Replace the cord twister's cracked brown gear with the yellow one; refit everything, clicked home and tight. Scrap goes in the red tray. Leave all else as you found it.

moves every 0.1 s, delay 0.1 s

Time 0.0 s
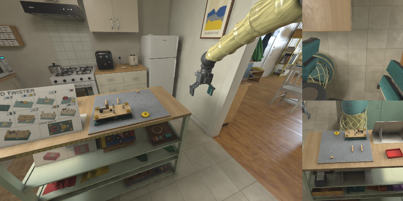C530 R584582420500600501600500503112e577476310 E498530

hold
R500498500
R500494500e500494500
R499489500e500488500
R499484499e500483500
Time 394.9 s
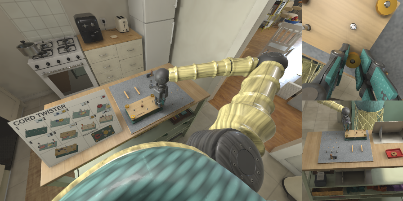C549 R514649375499600500580501559023e632570361 E464550

R500503500500550500500
R500503500500550500500
R500503500500551500500
R500503500500550500500
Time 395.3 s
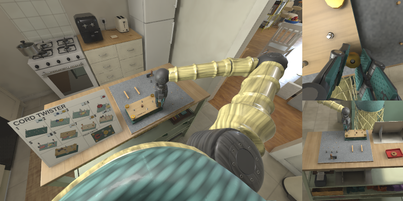C549 R514650375499600501599501488023e632570361 E464550

R500503500500550500500
R500503500500550500500
R500503500500541500500e499504501
R500503500500521500500
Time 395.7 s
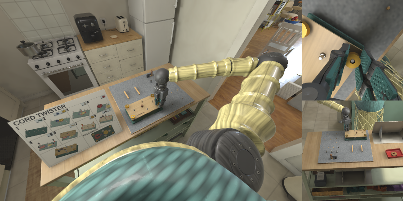C549 R514650375499600501564501423023e632569361 E464550

R500503500500506500513
hold
hold
hold
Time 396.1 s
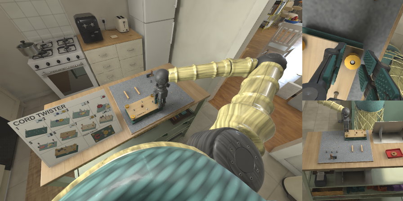C550 R514651375499600501548501412036e632571361 E464550

R500499500500491500500
R499499500500471500500
R499500500500456500500
R500500499500451500500
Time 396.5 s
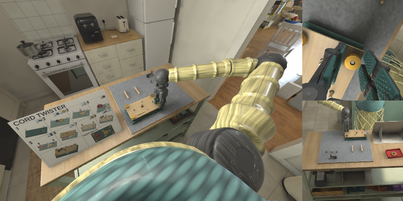C550 R514650375499600501565501424036e632570361 E464550

R500499499500451500500
R499499500500451500500
R499499500500450500500
R500500499500450500500
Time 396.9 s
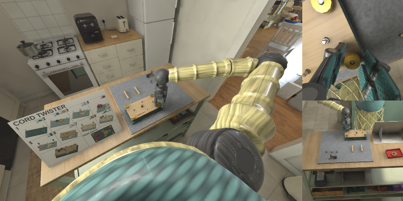C550 R514650375499600500599501489036e632570361 E464550

R500499499500450500500
R499499500500450500500
R499499500500451500500
R500500499500451500500e500503500
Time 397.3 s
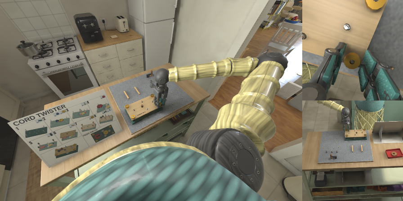C550 R514650375499600500579501561036e632569361 E464550

R500500499500451500500
R500500499500450500500
R499499500500450500500
R499499500500451500500
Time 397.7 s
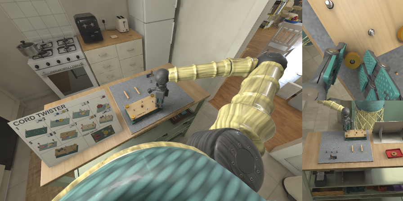C550 R514650375499600500516500599036e632570361 E464550

R500499500500451500500
R500499499500450500500
R499500499500450500500
R499500500500450500500
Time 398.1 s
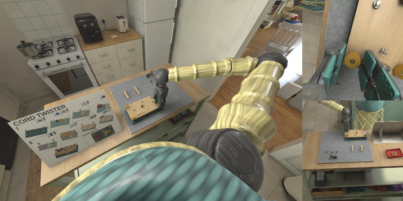C550 R514650375499600500444500583036e632569361 E464550

R500500500500451500500e500503500
R500499499500451500500
R500500499500450500500
R499499500500450501500
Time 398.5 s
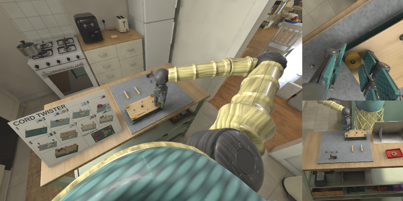C550 R514650375500600500402500522036e632570362 E464550

R499499500500451501500
R500499499500451500500
R500500499500451500500
R499500500500452500500
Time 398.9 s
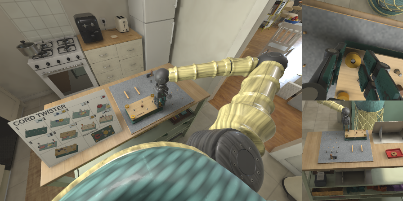C550 R514650375499600500414500448036e632569361 E464550

R499499500500467500500
R500499499500487500500
hold
hold
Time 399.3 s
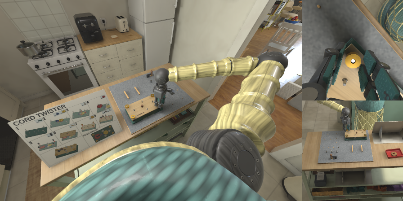C550 R514650375499600500448500414036e632569361 E464550

R499500500500501500464
hold
hold
hold
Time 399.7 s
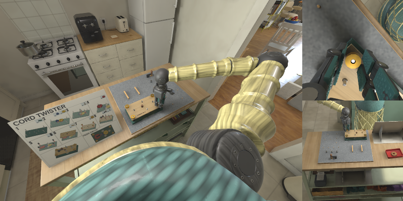C550 R514650375499600500448500415025e632569361 E464550

R500499500500501500500
R500499500500517500500
R500499500500537500500
R500499500500547499500e500502501
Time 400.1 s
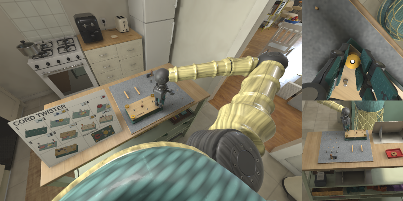C550 R514650375499600500439500421023e632569361 E464550

R500499500500550499500
R500499500501551500500
R500499500501550500500
R500499500500549500500
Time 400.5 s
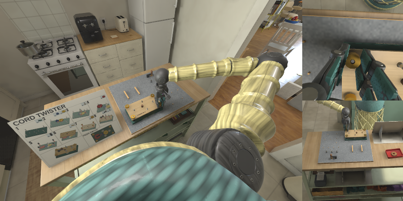C550 R514650375499600500402499482023e632569361 E464550

R500499500500550499500
R500499500500550499500
R500499500500550500500
R500499500500550500500
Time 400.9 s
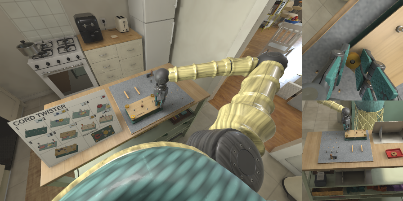C550 R514650375499600500416499555023e632569361 E464550

R500499500500549499500
R500499500500549499500e501503501
R500499500500549500500
R500499500500550500500
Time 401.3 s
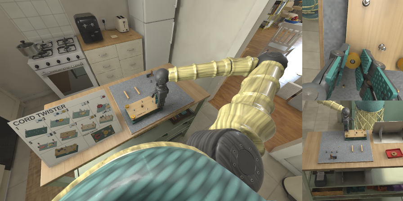C550 R514650375499600500477500597023e632570361 E464550

R500499500500550499500
R500499500500550499500
R500499500500549500500
R500499500500549500500
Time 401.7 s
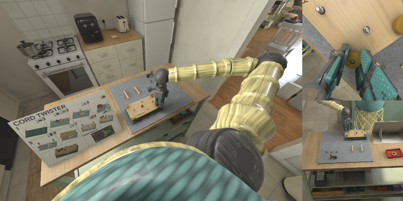C550 R514650375499600500551500586023e632570361 E464550

R500499500500549500500
R500499500500550500500
R500499500500550499500
R500499500500550499500
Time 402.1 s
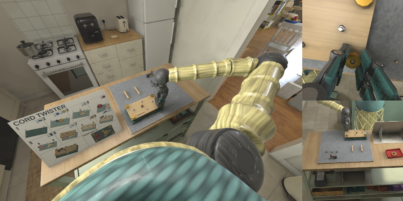C550 R514650375499600500596501528023e632570361 E464550

R500499500500549500500
R500499500500549500500e500504500
R500499500500550499500
R500499500500550500500
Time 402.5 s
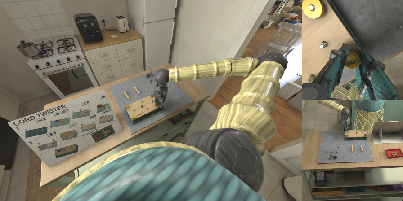C550 R514650375499600500589501455023e632570361 E464550

R500499500500544500500
R500499500500524499500
R500499500500507500513
R500499500500501500500
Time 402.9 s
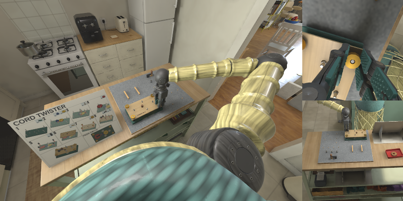C550 R514650375499600500549501413023e632570361 E464550

hold
hold
R499500499500493500500
R499500499500475500500
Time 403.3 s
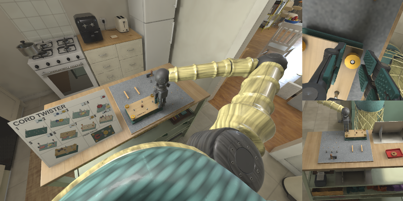C550 R514650375499600500548501412036e633570361 E464550

R500499500500458500500
R500499500500451500500
R499500500500450500500
R499500499500450500500
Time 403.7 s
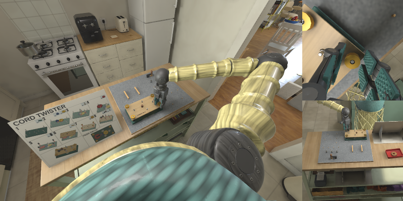C550 R514650375499600500586501449036e632570361 E464550

R500500499500451500500
R500499499500451500500
R499499500500450500500
R499500500500450500500e500502501
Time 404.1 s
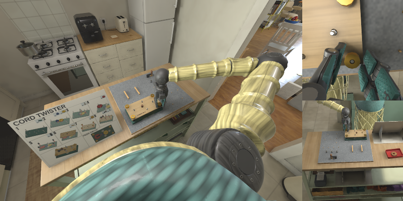C550 R514650375499600500597501523036e632570361 E464550

R500500500500451500500
R500500499500451500500
R499499499500450500500
R499500499500451500500
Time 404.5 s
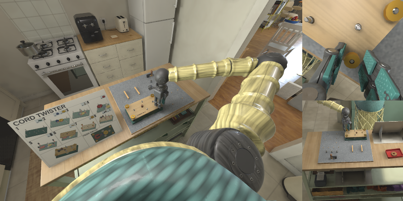C550 R514650375499600500555500584036e632570361 E464550

R500500500500451500500
R500499500500450501500
R500499500500450501500
R500500499500451500500
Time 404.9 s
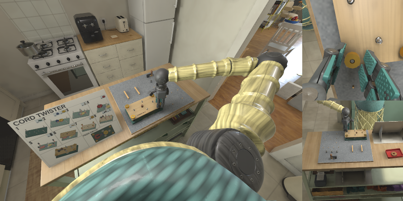C550 R514650375499600500482500598036e632569361 E464550

R499500499500451500500
R499499500500451500500e499503501
R500499500500450500500
R500500499500450500500
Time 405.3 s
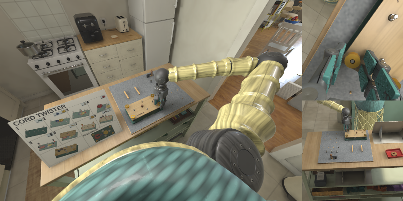C550 R514650375499600500420500560036e632570361 E464550

R499500499500451500500
R499500499500451500500
R499499500500450501500
R500499500500450501500
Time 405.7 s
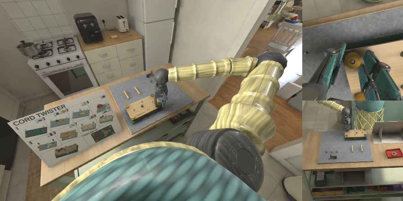C550 R514650375500600500401500488036e632569362 E464550

R500500499500451500500
R500500499500451500500
R499499500500464500500
R499499500500484500500
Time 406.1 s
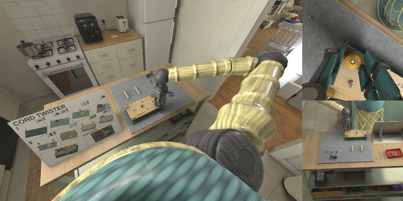C550 R514650375499600500436500423036e632569361 E464550

hold
hold
R500500499500500500464
hold
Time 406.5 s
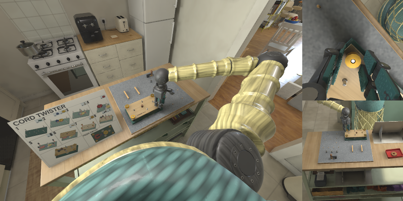C550 R514650375499600500448500415036e632569361 E464550

hold
hold
R500500500500505500500
R500500500500523500500
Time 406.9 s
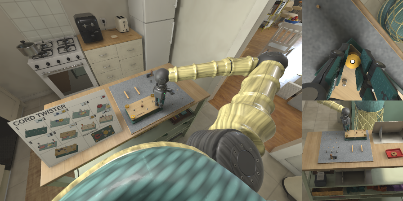C550 R514650375499600500448500415024e632569361 E464550

R500500500500541499500
R500500500500548499500e500503501
R500500500501550500500
R500500500501550500500
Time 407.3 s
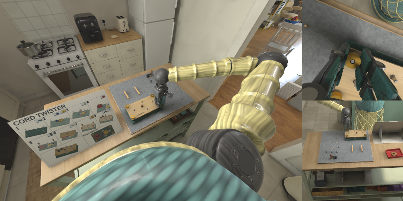C550 R514650375499600500412499452023e632569361 E464550

R500500500500549499500
R500500500500550499500
R500500500500550500500
R500500500500549500500
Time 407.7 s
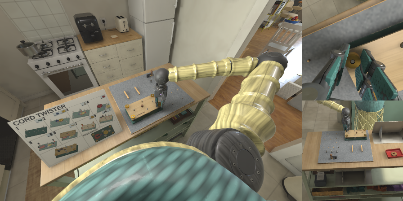C550 R514650375499600500403499526023e632569361 E464550

R500500500500550499500
R500500500500550499500
R500500500500550499500
R500500500500549499500
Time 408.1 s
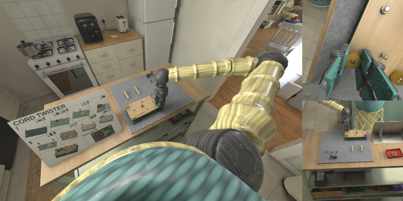C550 R514650375499600500448499585023e632569361 E464550

R500500500500549499500
R500499500500550499500e501503501
R500499500500550500500
R500500500500549500500
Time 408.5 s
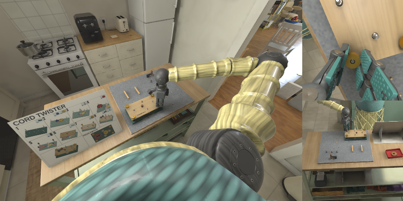C550 R514650375499600500521500598023e632570361 E464550

R500500500500549499500
R500500500500550500500
R500499500500550500500
R500499500500550500500
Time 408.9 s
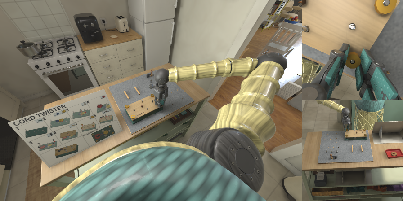C550 R514650375499600500582501557023e633570361 E464550

R500500500500550500500
R500500500500549500500
R500500500500549500500
R500499500500550499500
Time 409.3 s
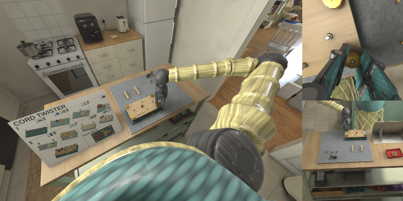C550 R514650375499600500599501485023e633570361 E464550

R500499500500550499500
R500499500500549500500e500503500
R500499500500538500500
R500499500500518500500
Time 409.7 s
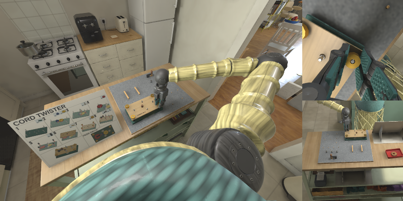C550 R514650375499600500562501421023e633570361 E464550

R500499500500505500513
hold
hold
hold
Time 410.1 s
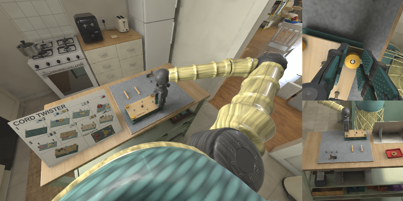C550 R514650375499600500547501412036e633570361 E464550

R499500499500488500500
R499500499500468500500
R499500500500455500500
R500499500500451500500
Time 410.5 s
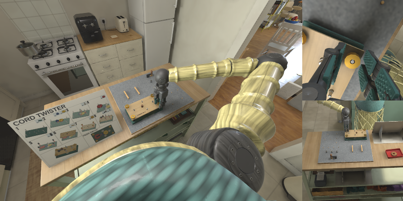C550 R514650375499600500566501425036e632570361 E464550

R500499499500450500500
R500500499500450500500
R499500500500450500500
R499499500500451500500
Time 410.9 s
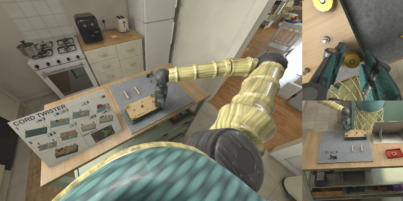C550 R514650375499600500600501491036e632570361 E464550

R499499499500451500500
R500500499500450500500e501502500
R500500500500451500500
R500500500500451500500
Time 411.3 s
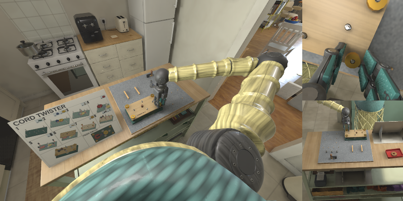C550 R514650375499600500578501562036e632570361 E464550

R499500500500450500500
R499499499500450500500
R499499499500450500500
R500500499500451500500
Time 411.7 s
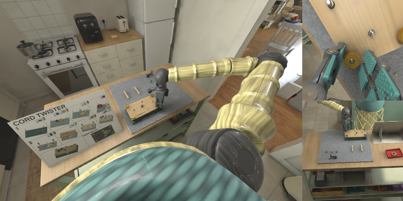C550 R514650375499600500514500599036e632569361 E464550

R500500500500451500500
R500499500500451500500e501503500
R499499500500450501500
R500500499500450501500
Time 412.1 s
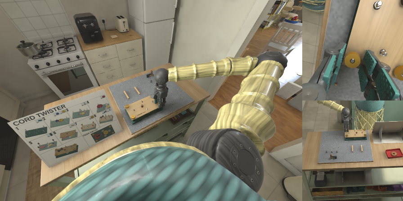C550 R514650375500600500443500582036e632569362 E464550

R500500499500451500500
R499500499500451500500
R499499500500450500500
R500499500500450500500
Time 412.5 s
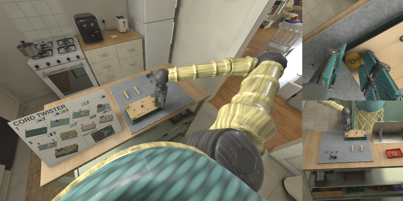C550 R514650375499600500402499520036e632569362 E464550

R500500499500451500500
R499500499500451500500
R499500500500451500500
R500500500500453500500
